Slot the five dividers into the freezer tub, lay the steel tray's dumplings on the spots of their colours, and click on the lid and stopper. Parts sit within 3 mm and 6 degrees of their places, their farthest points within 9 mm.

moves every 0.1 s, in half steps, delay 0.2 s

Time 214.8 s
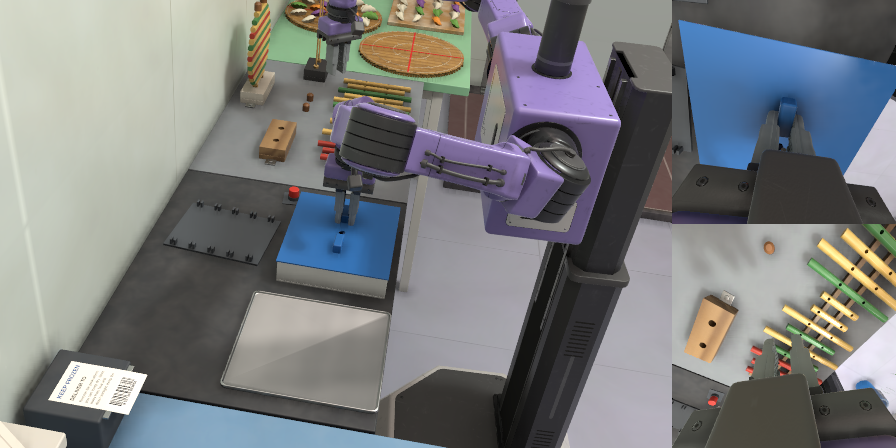C535 R517694684500600500582500557018e599642699 L523718566500600500599500484015e525630490

hold
R500500500
L502500500
L502496500
L502494500
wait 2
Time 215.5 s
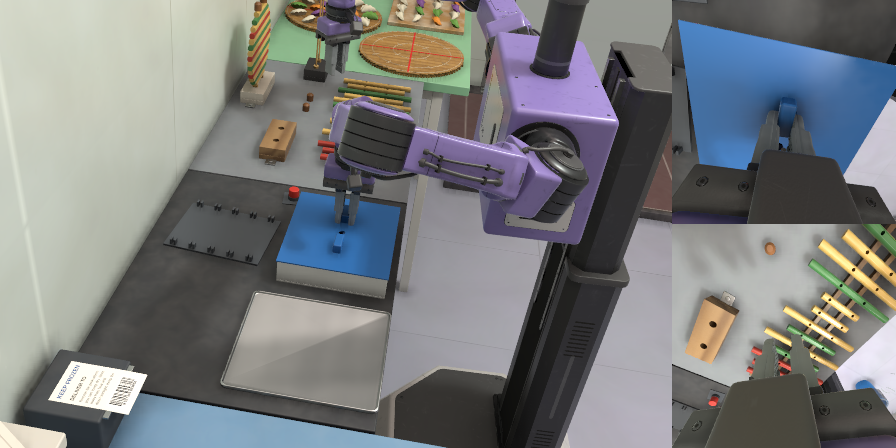C535 R517694684500600500582500557018e599642699 L523718566500600500599500484015e525629490

hold
hold
L500500500500500500500
hold
hold
hold
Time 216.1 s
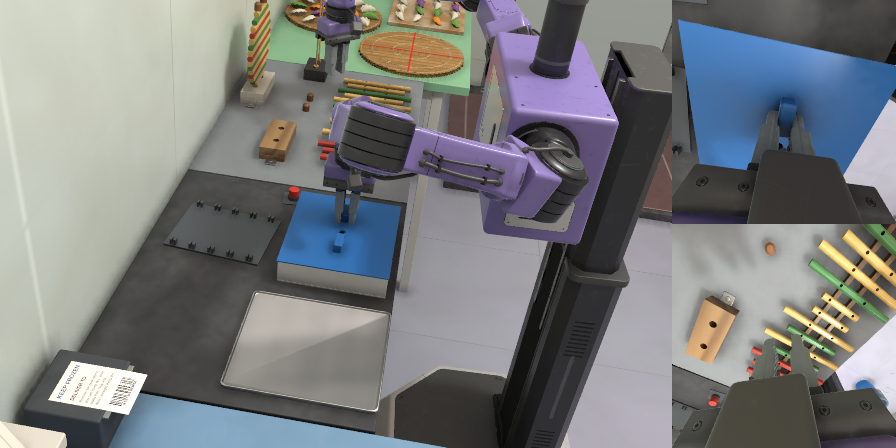C535 R517694684500600500582500557018e599642699 L523718567500600500599500484015e525629490

hold
L500500500500500500500
hold
hold
hold
L500500500500500500523
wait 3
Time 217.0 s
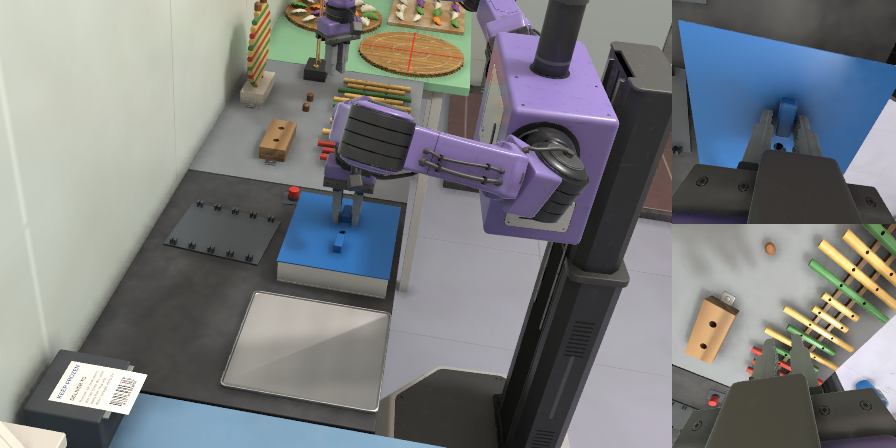C535 R517694684500600500582500557018e599642699 L523718567500600500599500484038e525629490

L500492498
L500476498
L496458502
L490446516
L476448534
L459464556e494496544
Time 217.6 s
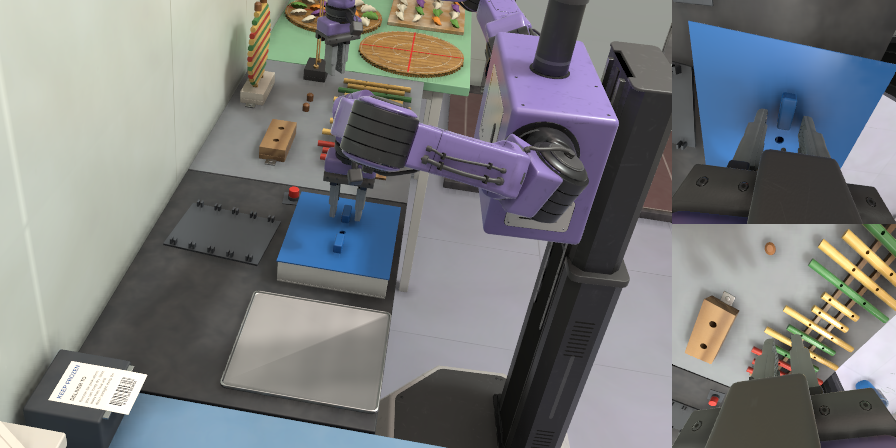C535 R517694684500600500582500557018e599642699 L523713567500600500599500484038e526626489

L443486575e485516566
L431506593e479536588
L423518603
L421524609
L425532603
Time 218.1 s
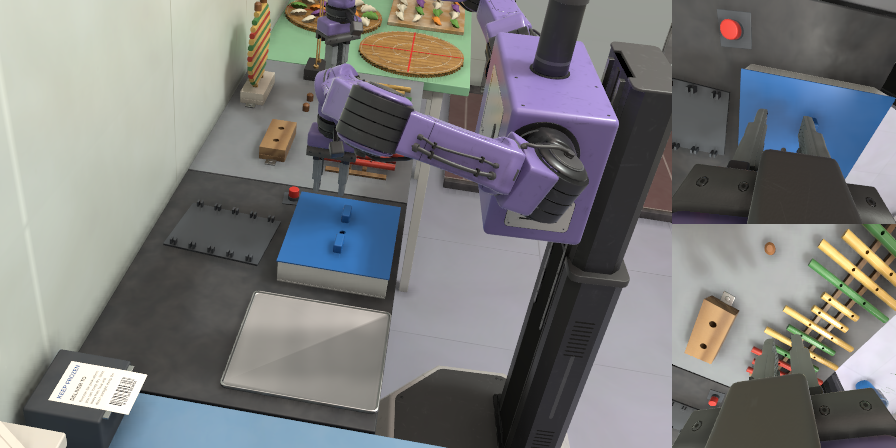C535 R517694684500600500582500557018e599642699 L511710582500600499599499484038e523629504

L435542589
L447550569
L466550544
L482542524
L492526508
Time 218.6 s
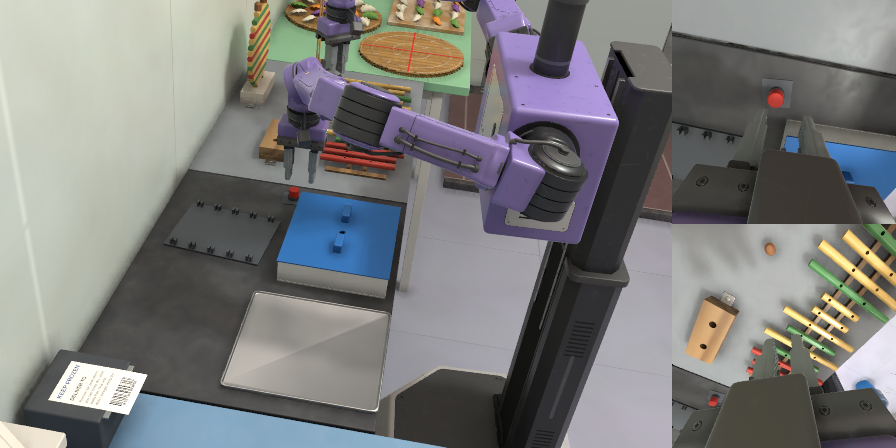C535 R517694684500600500582500557018e599642699 L499718600501600499599499484038e524640524

hold
hold
hold
L498514500500502500496e498516500
L498526498
L498536498
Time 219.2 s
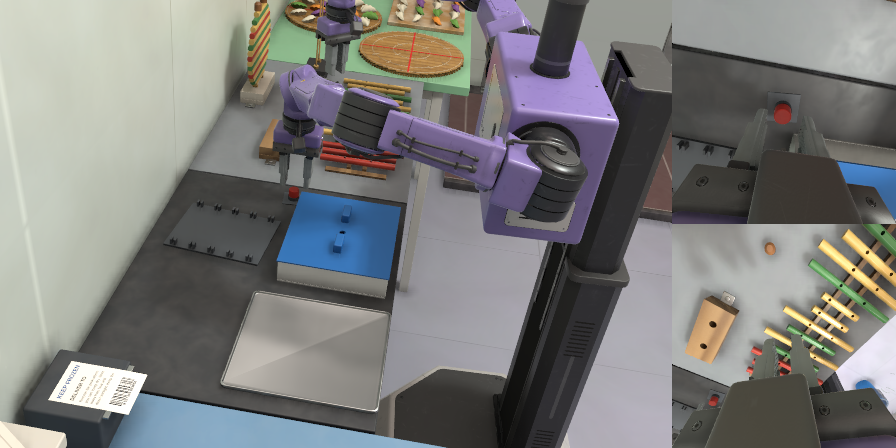C535 R517694684500600500582500557018e599642699 L498721601500600500599500484038e524642525

L498536500
L500526500
hold
hold
L500500500500500500466
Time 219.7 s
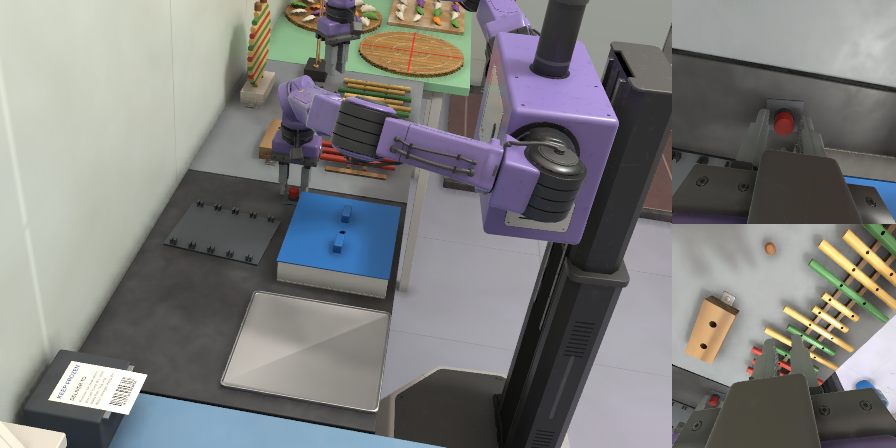C535 R517694684500600500582500557018e599642699 L497728601500600500599500483034e524646526

L500500500
hold
hold
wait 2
L500484500
L500466500
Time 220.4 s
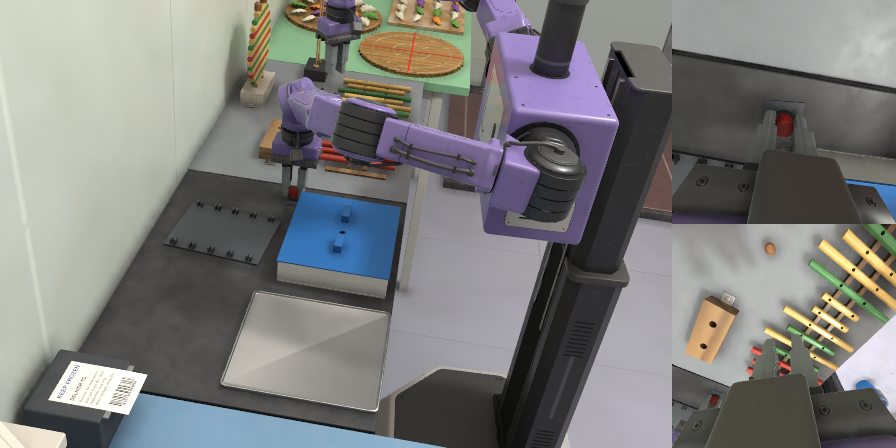C535 R517694684500600500582500557018e599642699 L497728601500600500599500483020e524646526

L500442500
L502428496e500464484
L506422488
L514426474
L529444448
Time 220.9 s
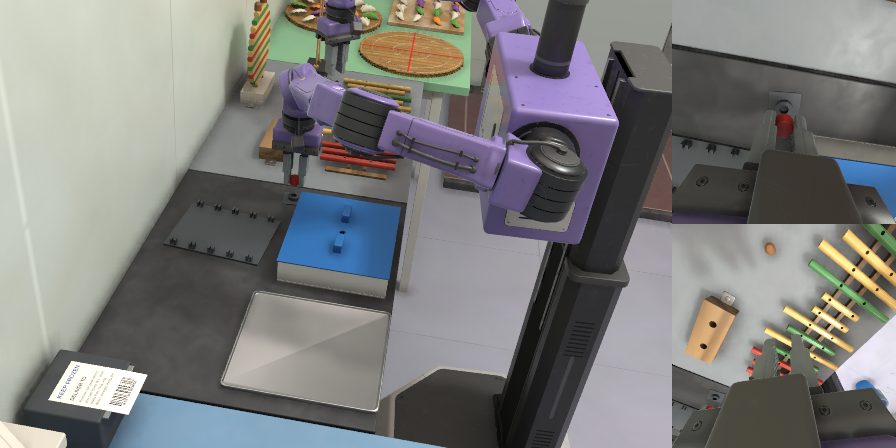C535 R517694684500600500582500557018e599642699 L498717601500600500599500483020e524640524

L543462422e495454414
L557480399e497458392
L565492383e503464380
L569500375e511468374
L571502373e519474376
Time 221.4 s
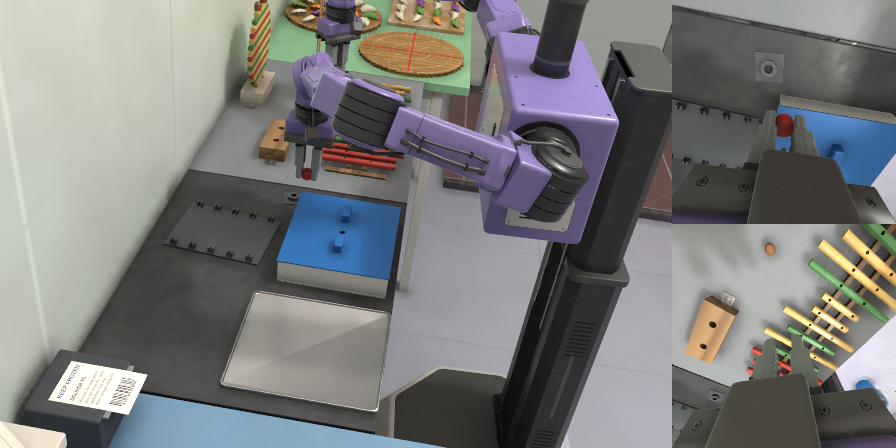C535 R517694684500600500582500557018e599642699 L506709585499600500599501483020e523630506

L569504379e525480384
L561504391e529486396
L549504415
L535502438
L520502466
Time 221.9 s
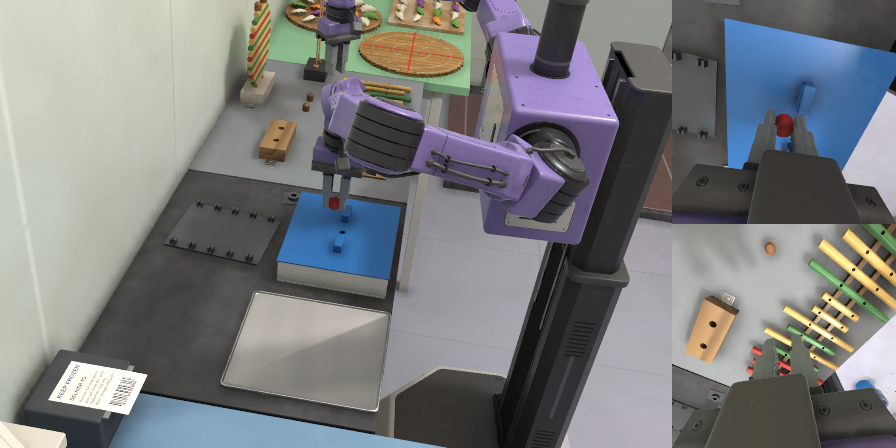C535 R517694684500600500582500557018e599642699 L519709561500600500599500483020e528626483

hold
hold
hold
L500514498
L500528498500498500500
L500538500
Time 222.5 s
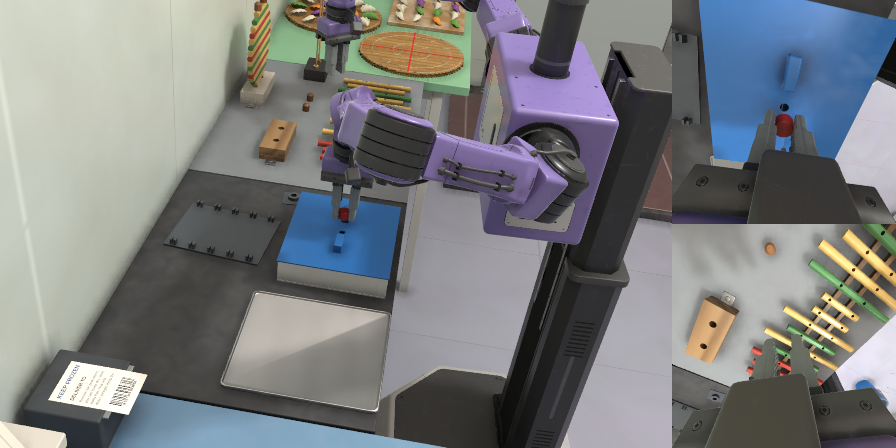C535 R517694684500600500582500557018e599642699 L522709557500600500599500483020e530625479

L500538500
L500534500e490524502
L502528500e492520500
L500518500
hold
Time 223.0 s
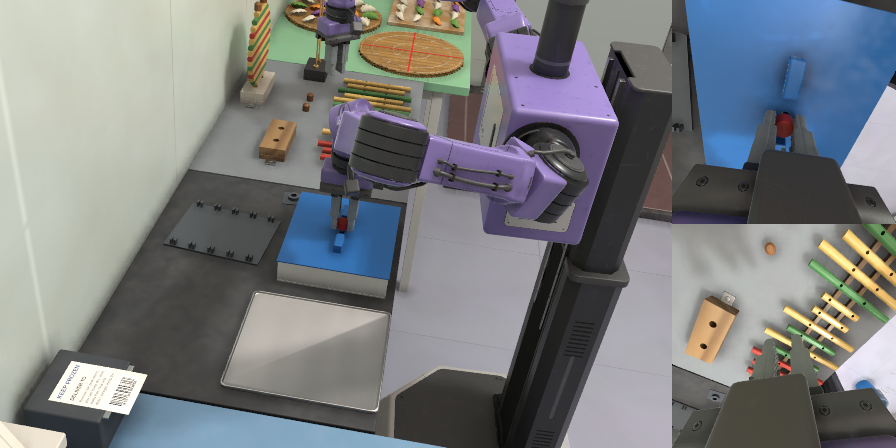C535 R517694684500600500582500557018e599642699 L522717557500600499599500484020e528629480

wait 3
L500506500
L500512500
L500516500
L500520498
L500526498
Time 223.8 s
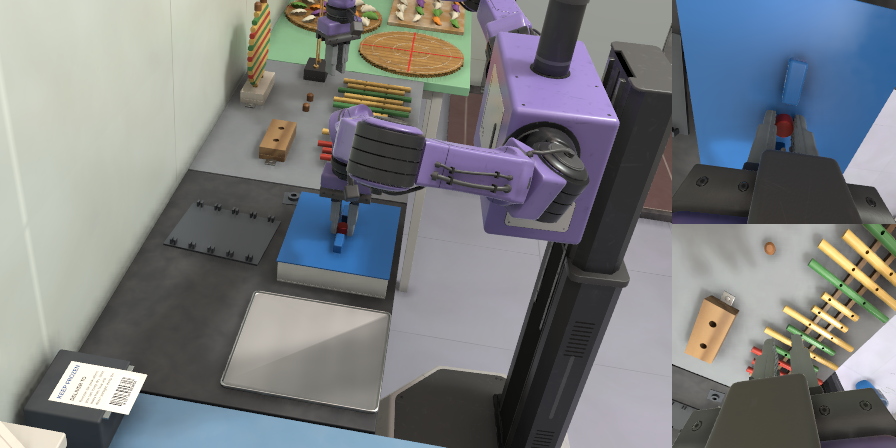C535 R517694684500600500582500557018e599642699 L522718557500600500599500484020e527630480

L500528498
L500534498
L496502500
L498502500500500498500
L498500500
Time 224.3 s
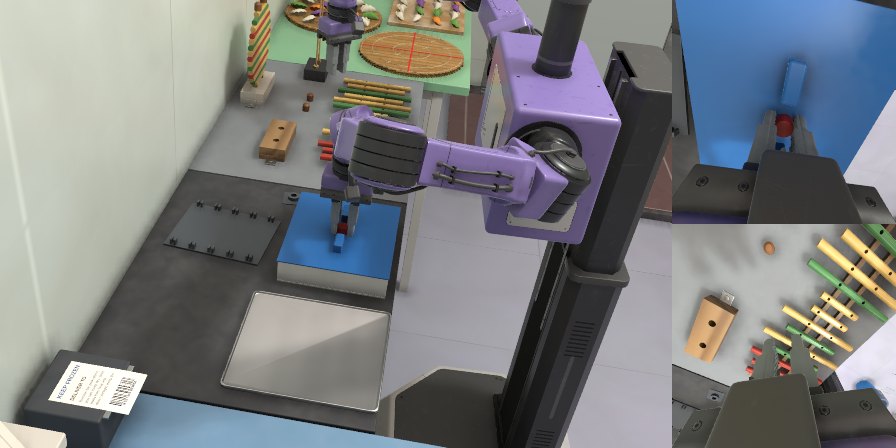C535 R517693684500600500582500557018e599642699 L522719557499600500599501484021e527630481

hold
hold
hold
L500496498
L500494498
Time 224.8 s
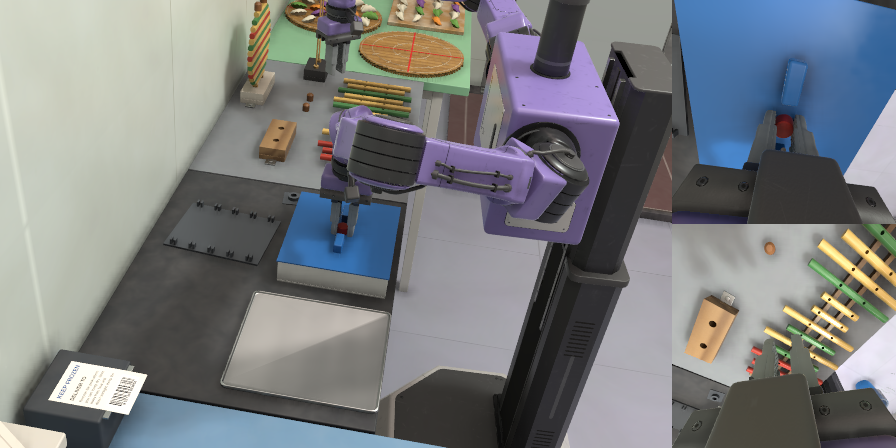C535 R517693684500600500582500557018e599642699 L522718557500600500599500484020e527630481

hold
L500494500
hold
hold
hold
hold
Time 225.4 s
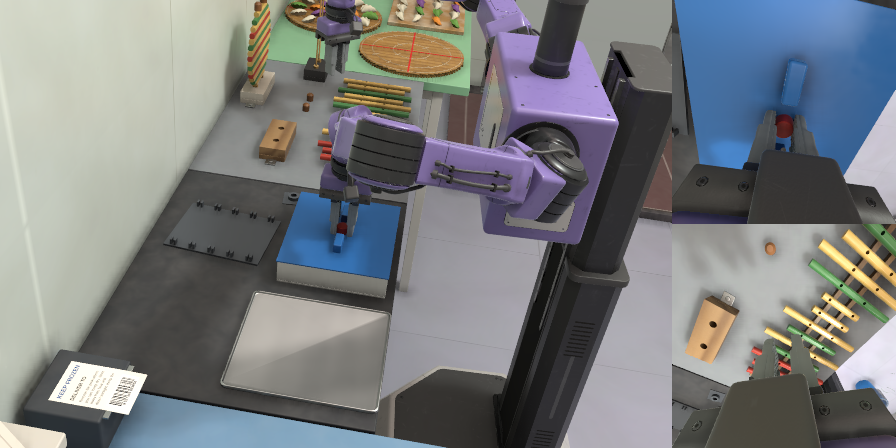C535 R517694684500600500582500557018e599642699 L522718557500600500599500484020e527629480

L500500500
hold
hold
hold
L502498500500500500530
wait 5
